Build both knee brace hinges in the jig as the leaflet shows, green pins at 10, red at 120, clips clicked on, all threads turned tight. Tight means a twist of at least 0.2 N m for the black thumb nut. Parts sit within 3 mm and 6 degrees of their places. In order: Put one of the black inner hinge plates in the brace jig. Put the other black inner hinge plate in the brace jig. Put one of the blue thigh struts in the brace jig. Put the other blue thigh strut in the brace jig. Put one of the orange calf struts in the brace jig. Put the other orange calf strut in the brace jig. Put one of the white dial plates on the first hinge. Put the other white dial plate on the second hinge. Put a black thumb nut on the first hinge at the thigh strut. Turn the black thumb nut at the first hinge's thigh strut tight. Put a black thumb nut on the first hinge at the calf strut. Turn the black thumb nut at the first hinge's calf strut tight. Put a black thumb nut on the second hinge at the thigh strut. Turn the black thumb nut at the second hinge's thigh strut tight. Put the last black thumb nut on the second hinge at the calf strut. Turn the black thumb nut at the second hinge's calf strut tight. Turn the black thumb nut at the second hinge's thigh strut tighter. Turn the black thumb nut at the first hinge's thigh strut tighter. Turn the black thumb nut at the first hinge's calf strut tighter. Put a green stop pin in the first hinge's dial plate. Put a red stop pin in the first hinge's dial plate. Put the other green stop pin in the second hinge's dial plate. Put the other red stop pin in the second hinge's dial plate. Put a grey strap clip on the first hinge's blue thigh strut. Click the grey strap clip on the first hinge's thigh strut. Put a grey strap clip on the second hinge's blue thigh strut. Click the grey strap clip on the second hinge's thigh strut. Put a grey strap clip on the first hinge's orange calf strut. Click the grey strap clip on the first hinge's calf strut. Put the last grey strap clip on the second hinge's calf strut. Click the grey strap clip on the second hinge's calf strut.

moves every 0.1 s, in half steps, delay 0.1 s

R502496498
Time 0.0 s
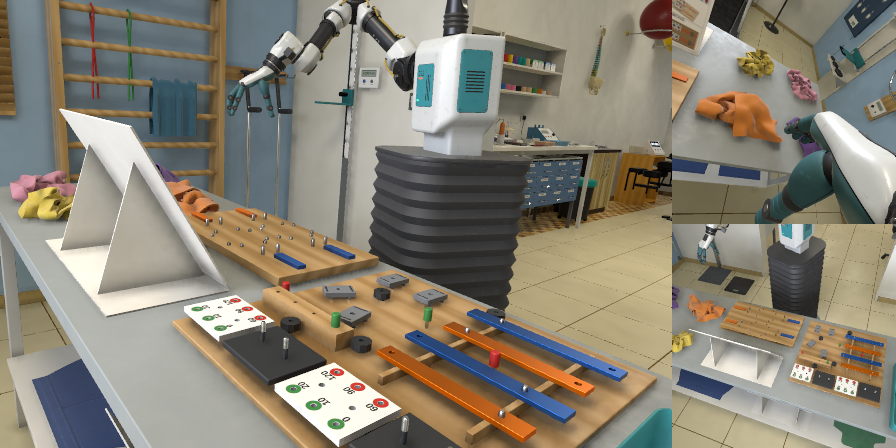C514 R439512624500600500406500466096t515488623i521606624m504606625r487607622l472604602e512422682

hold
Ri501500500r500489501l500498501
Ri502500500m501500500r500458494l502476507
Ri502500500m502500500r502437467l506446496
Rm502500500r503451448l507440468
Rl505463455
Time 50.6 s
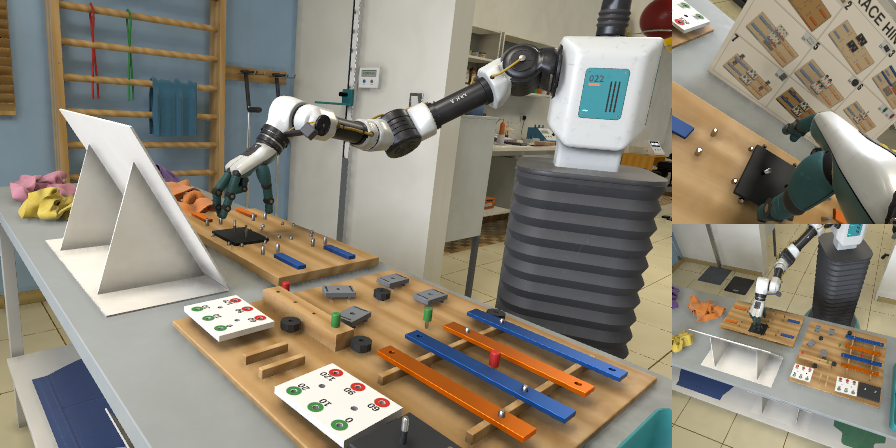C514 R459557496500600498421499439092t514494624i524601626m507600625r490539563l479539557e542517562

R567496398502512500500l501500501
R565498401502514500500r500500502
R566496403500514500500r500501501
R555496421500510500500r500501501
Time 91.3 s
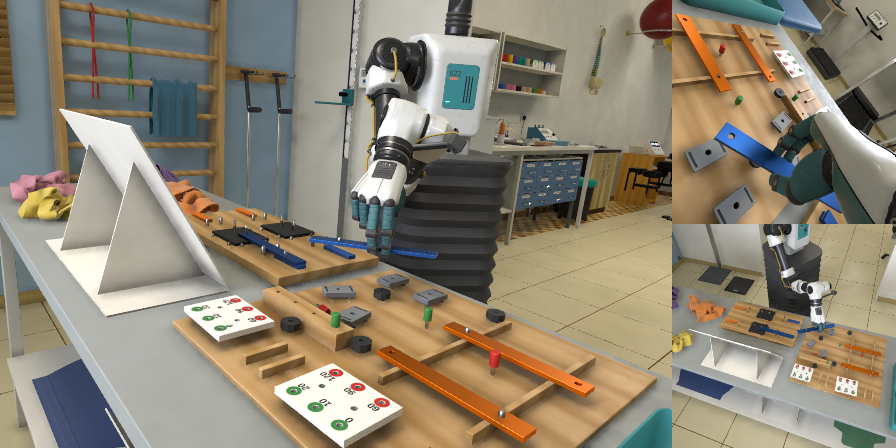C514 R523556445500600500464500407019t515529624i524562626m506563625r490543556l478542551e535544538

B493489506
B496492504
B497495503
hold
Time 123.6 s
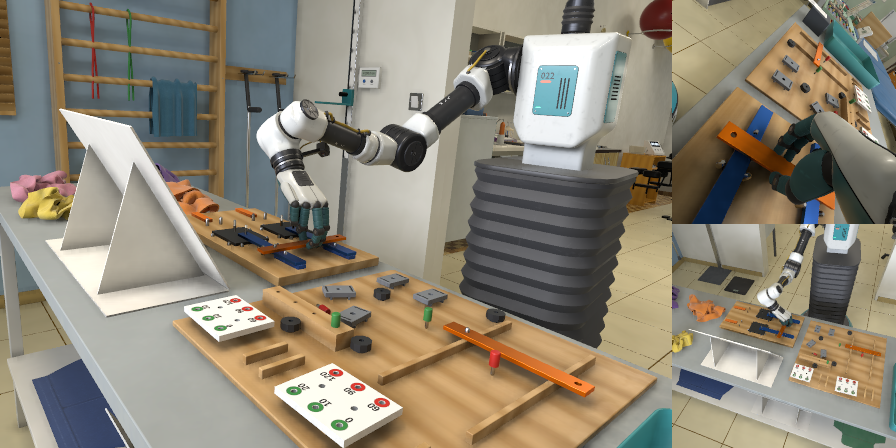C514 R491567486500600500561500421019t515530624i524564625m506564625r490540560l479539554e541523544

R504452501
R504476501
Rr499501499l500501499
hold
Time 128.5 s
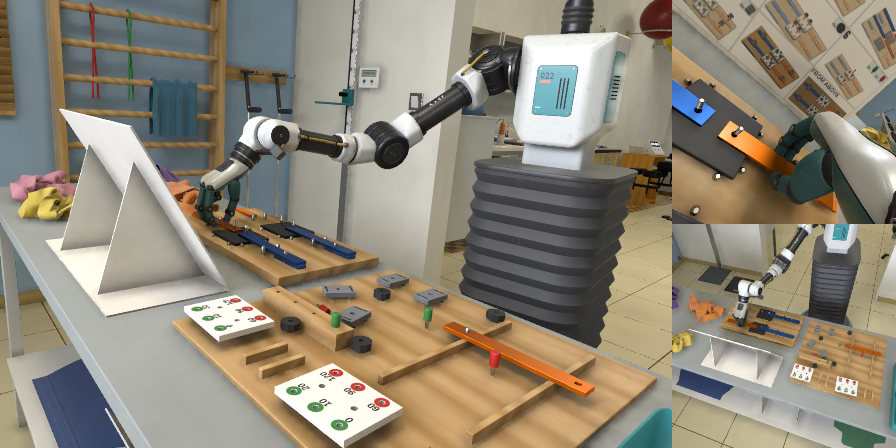C514 R439569522495600504423498436019t514530624i523564625m506564625r490543556l478542551e534524564

R504496501
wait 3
Rt501514496i500494499m499492497
Rt500505499i500498500m500497499
Rt500499500i500501500m500501500
Rt500497500i499503500m500503500
Rt500495500i500505500m500505500
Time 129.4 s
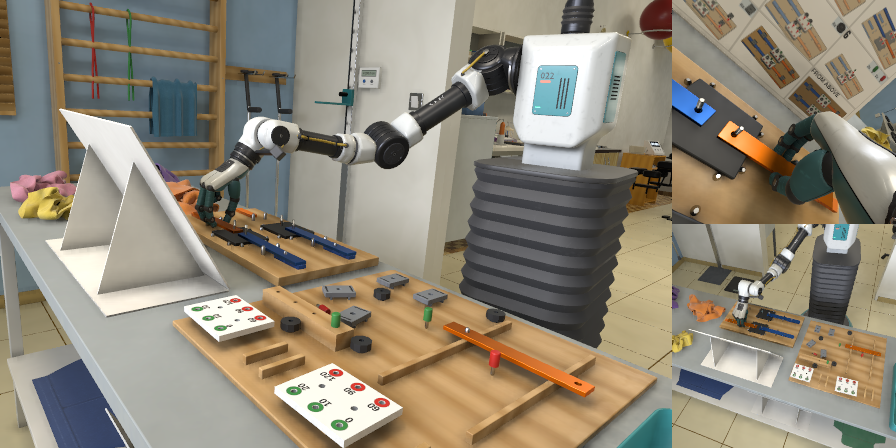C514 R439569522495600504423498436021t515529625i524565626m507565626r490543556l478542551e534524564

Rt500494500i500506500m500506500r500498503l500498504
Ri500503500m500504500l500499503
Rt501498500r500498507l501498505
R504494499r500500504l500500503
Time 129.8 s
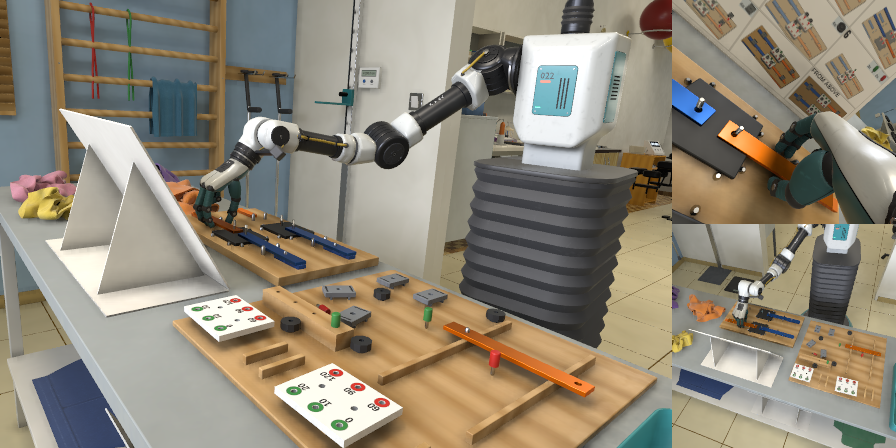C514 R439570522495600504423498436033t514523624i524571626m507571626r490541558l478541553e534524564

R504490499r500500503l500500503
R504482499r500500502l500500502
R502468502498502498500r500500502
R500454502495502495500r500500502l501500501
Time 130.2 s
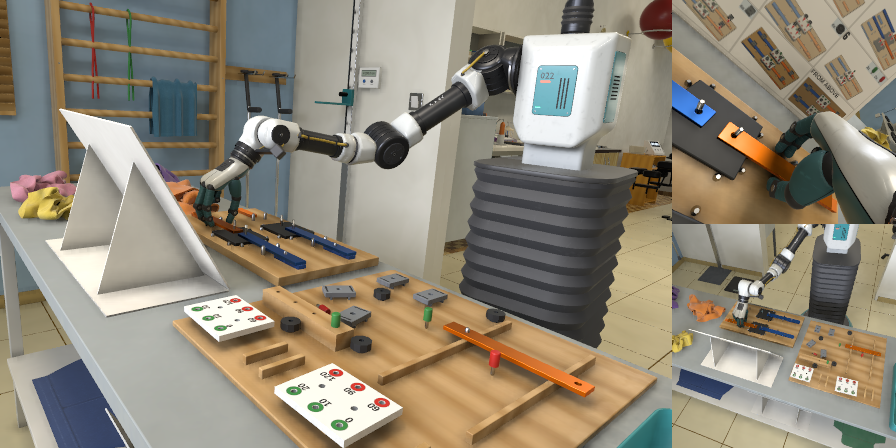C514 R439569522495600504423498436034t515522624i523570626m507571625r490541563l478540557e534524565

R500446502495500493500r500500502l501500501
R502450502495500493500
R504466499r500499501l500499501
R504484499
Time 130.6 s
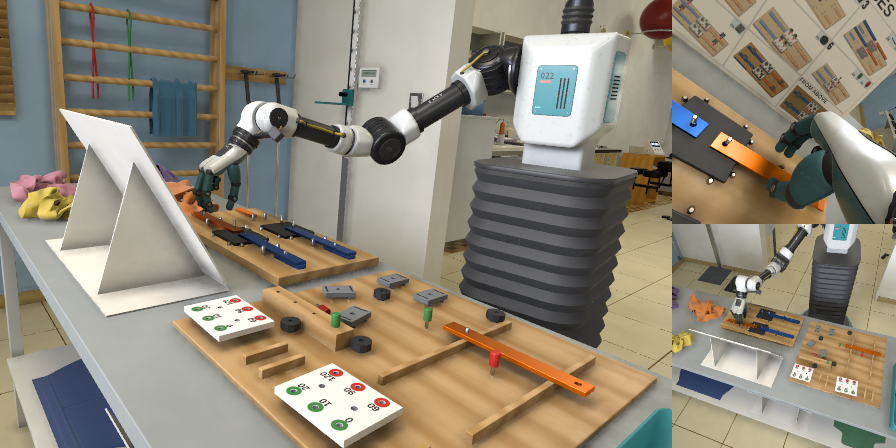C514 R439560522499600500423499436034t515522624i523570626m507571625r490541565l479540559e532521566

hold
R502496502
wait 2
Ri500501500
Rt500497501i500506501m499496498
Rt500486502i498517502m498483487
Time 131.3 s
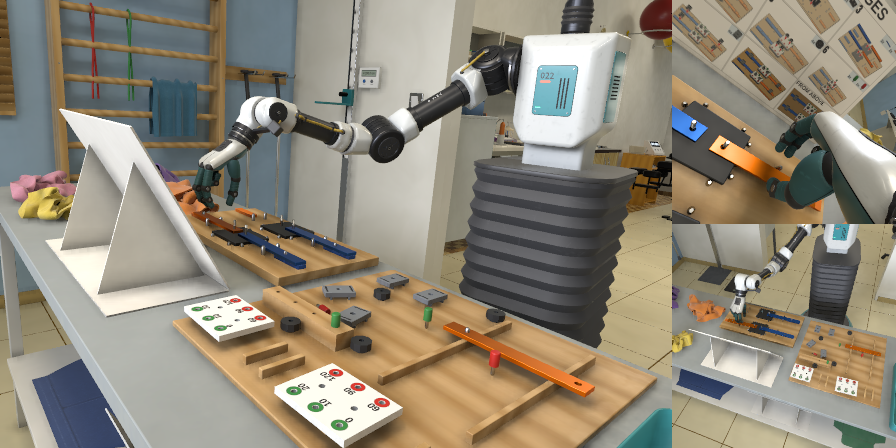C514 R439558522500600500423500437034t515522624i523571626m507571625r490540566l478539559e531521566

Rt500474500i496527500m499474469
Rt500471498i495526498m500478460
Rt500479497i494517496m501491469
Rm501499481
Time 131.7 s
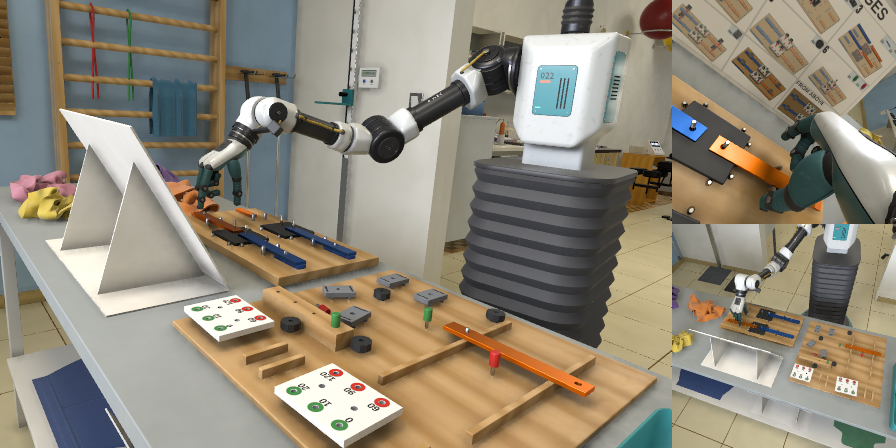C514 R439558522500600500423500437058t515498625i520598626m505545594r490540566l478539559e531521566

Rm501500492
Ri499503499m500500496
Rt500505501i499494500
R504490499505498505500t500515501i499488501m500500499
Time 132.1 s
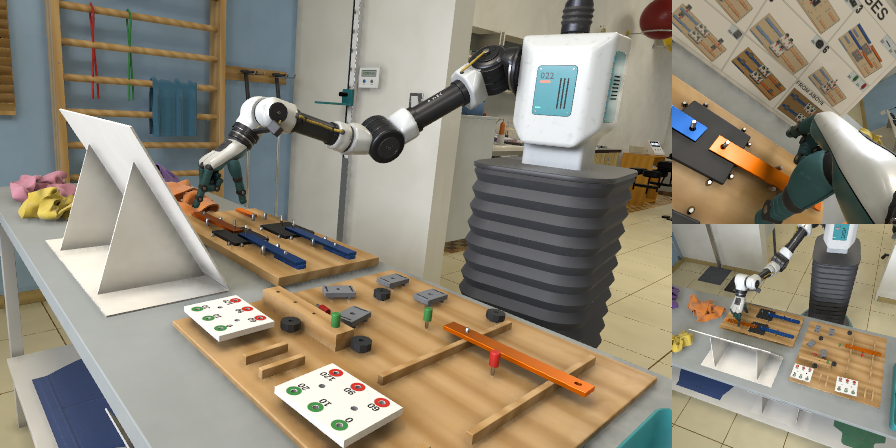C514 R439558522500600500423500437070t515488623i516603625m506543575r490540566l478539559e531521566

R506484499508498509500t500515499i500487498
R506486499506498509500t500512495i500488490
Rt500510489i501487482
Rt501511485i501490486
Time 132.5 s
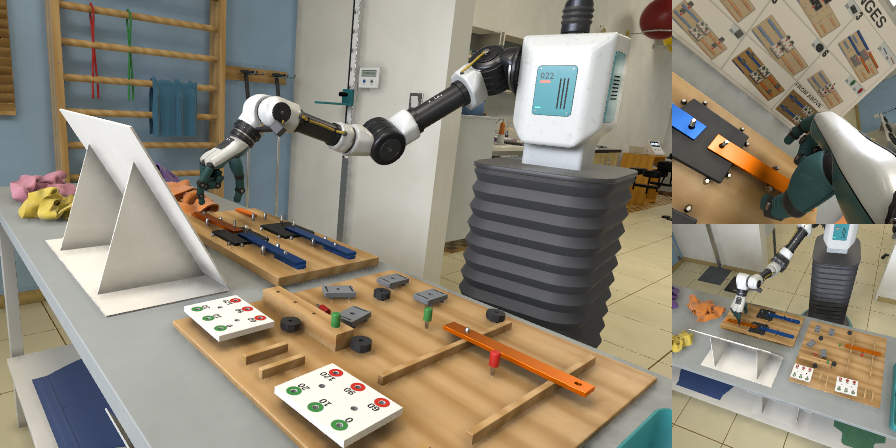C514 R439557522495600503423499436045t515505622i515586622m506543574r490540566l478539559e532522566

Rt501512488i501490493
Rt501513493i501490499
Ri502488499
R504494499t501510499i501495500
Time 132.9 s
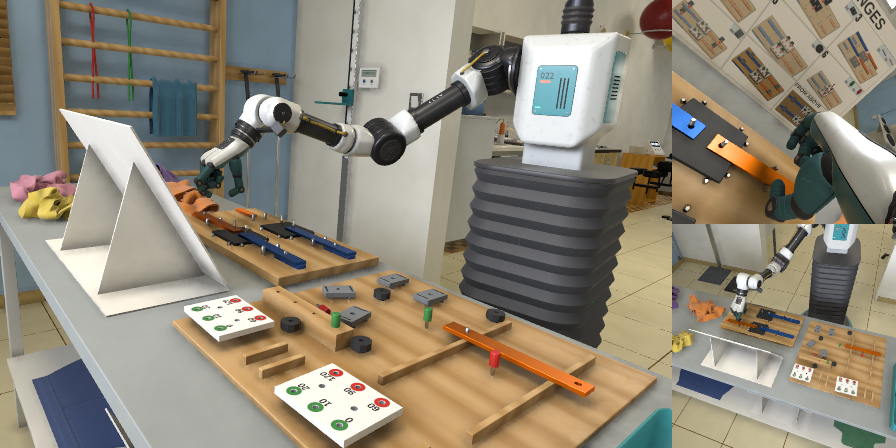C514 R439557522495600503424498436023t516520607i517572608m506543574r490540566l478539559e532522566

Ri501495500
Rt501505500 B500500501
Rt500496499i500498499 B500504507
Rt500499499i501495498m500500498r500500499l501500499 B500511520
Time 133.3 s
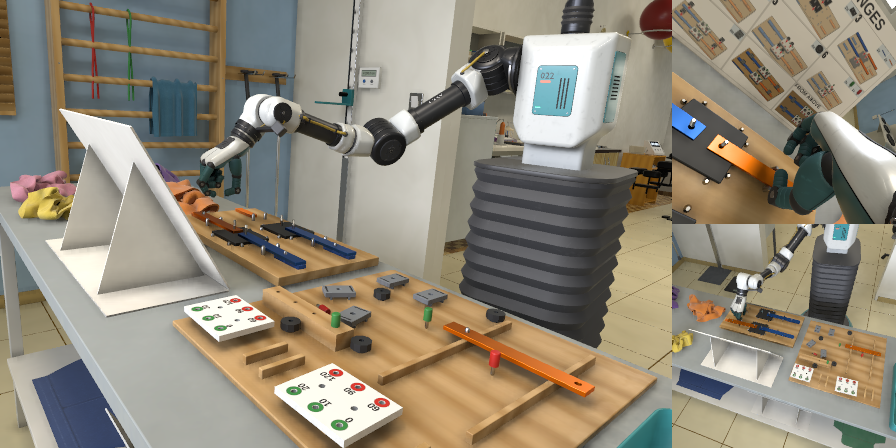C514 R439557521495600503424498435009t518530607i518564608m506543574r490540566l478539559e533522565

Rt500499500i500499500m500501500r500501500l501500500 B500520536
Rt500504499i500496499m500500499r500500499l500500499 B501527550
Rt500503500i499502501m500500501r500500501l500500501 B501534561
B500539569
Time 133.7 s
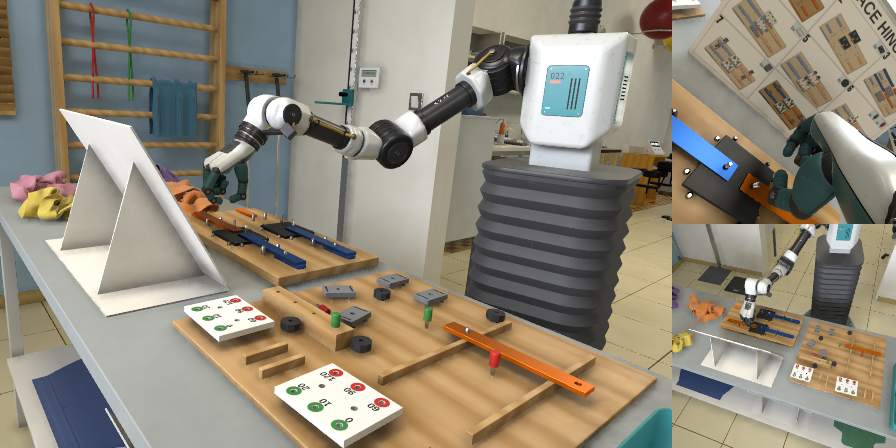C514 R450557493495600503431498427008t518530606i518560607m506544573r490540565l479539559e540522544

B499541574
B499542577
B499541575
B499539571
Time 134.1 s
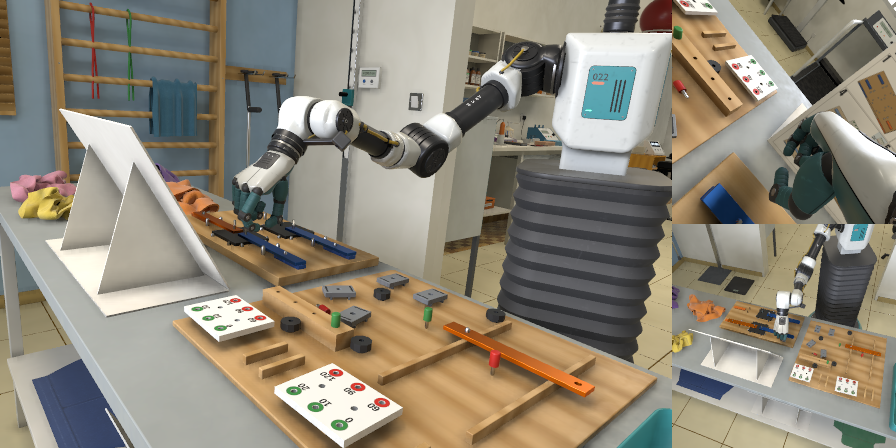C514 R476557450494600502446498416007t517531606i518563608m506544574r490540566l479539560e552522521

B500534563
B500528553
B500522540
B500514525
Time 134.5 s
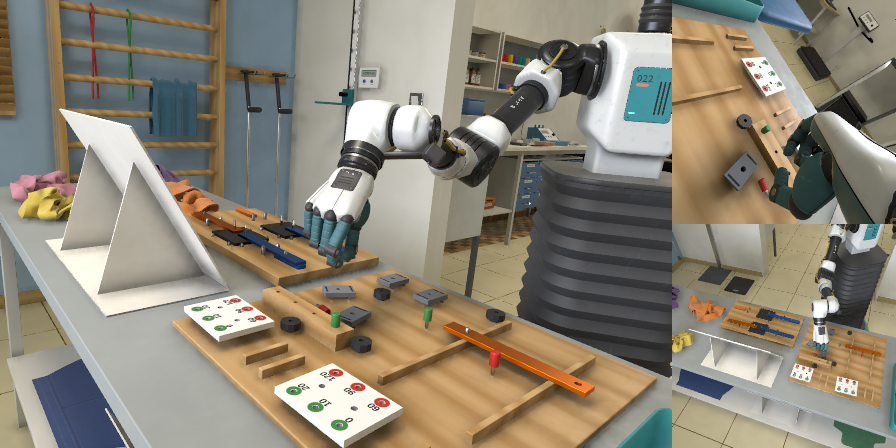C514 R509557413494600501463498407007t517531606i518563608m506544574r490540566l479539560e570522496

B500506511
hold
hold
hold
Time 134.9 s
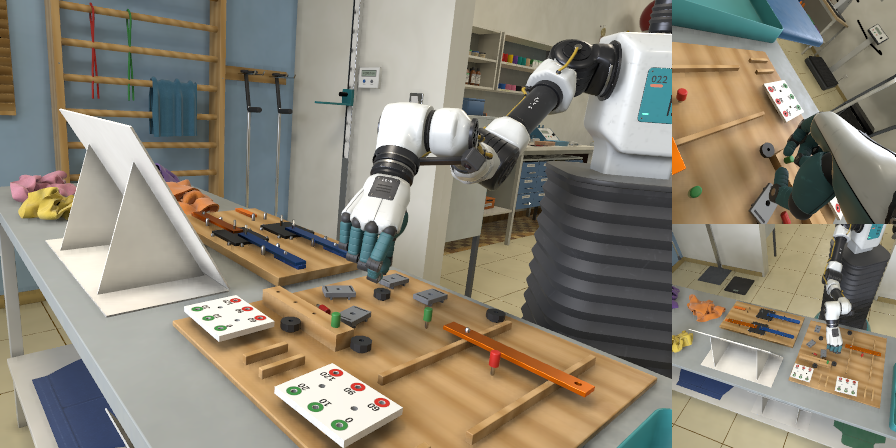C514 R517557406494600500467498406007t517531606i518563608m506544574r490540566l479539560e575522491

R508494499
hold
hold
hold
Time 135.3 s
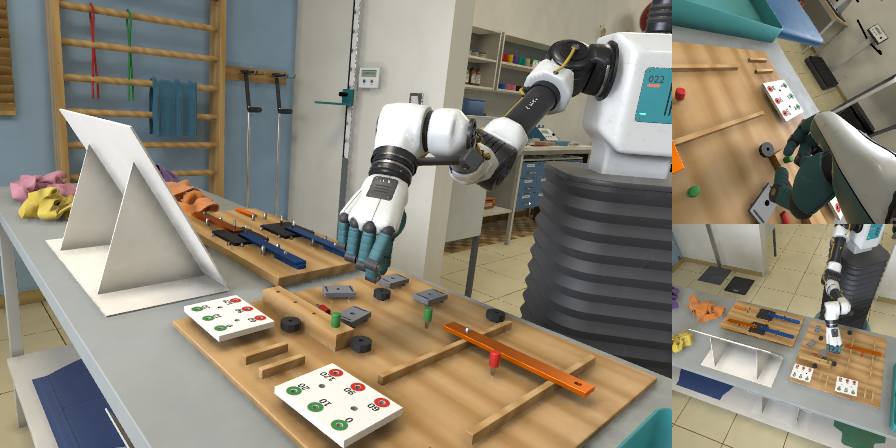C514 R517557405494600500467498406007t517531606i518563608m506544574r490540566l479539560e575522491

R502496502
R511496502500492500500
R520494500500484500500
R531496501500474498500
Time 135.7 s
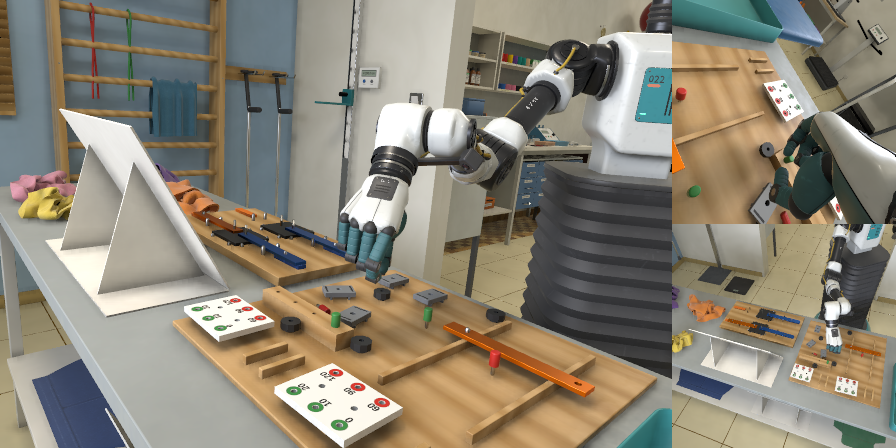C514 R518557405494600500468498405007t517531606i518563608m506544574r490540566l479539560e575522491

R538496499498468498500
R543496500498462498500
R543496500500462498500
R540494499500462498500
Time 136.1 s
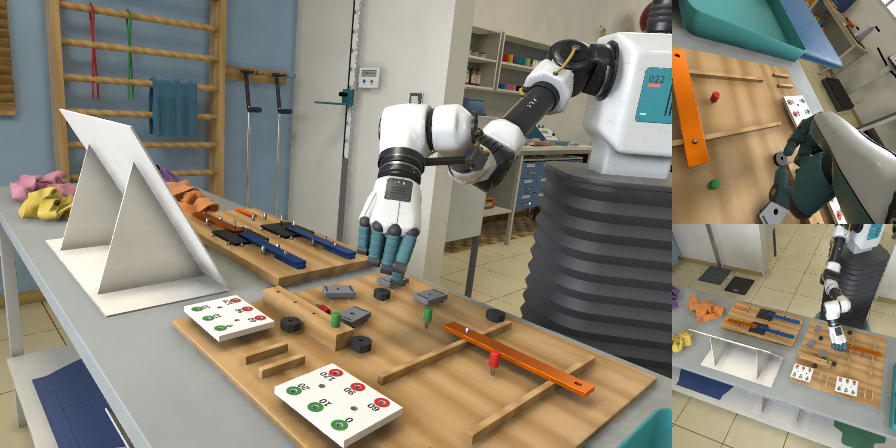C514 R525557405495600498489498401007t517531606i518563608m506544574r490540566l479539560e575523493

R542494498499462496500
R542494498499462496500
R542494498499460496500
R544496498500460498500
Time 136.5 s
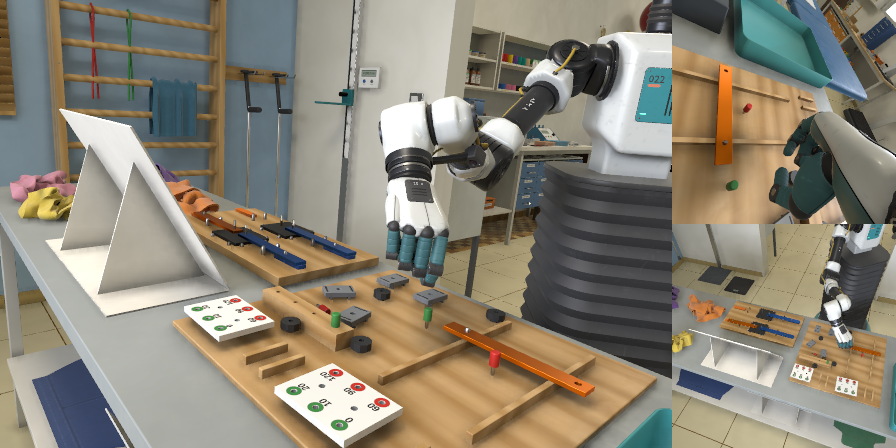C514 R532557404497600497515498401007t517531606i518563608m506544574r490540566l479539560e574522493

R545496500502462498500
R545496500502462498500
R542496498502462498500
R542498498502462498500
